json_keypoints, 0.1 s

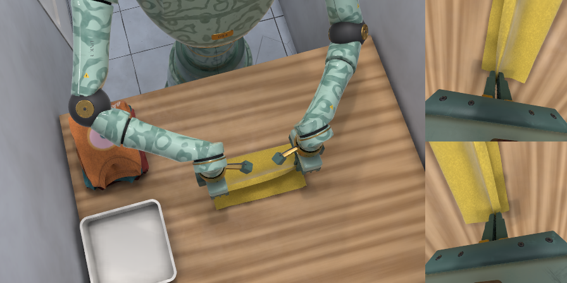R 520 -115 74, 20 5 -98, 98 -1 20, 3. L 520 116 71, 19 -5 -98, -98 0 -19, 6. Base. Camera 703 -166 1302, -24 6 -97, 26 96 -1
{"right": {"points": [495.7, -121.1, 191.3, 508.9, -114.6, 71.7, 531.3, -114.9, 76.3]}, "left": {"points": [496.9, 122.1, 188.6, 507.2, 115.9, 68.5, 532.5, 115.8, 73.5]}, "base": [0.0, 0.0, 0.000]}

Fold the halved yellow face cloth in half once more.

{"right": {"points": [512.3, -121.3, 173.7, 522.1, -114.6, 53.8, 542.7, -114.9, 57.3]}, "left": {"points": [513.7, 122.9, 170.9, 519.1, 116.8, 50.5, 545.7, 116.7, 54.7]}, "base": [0.0, -0.1, 0.000]}
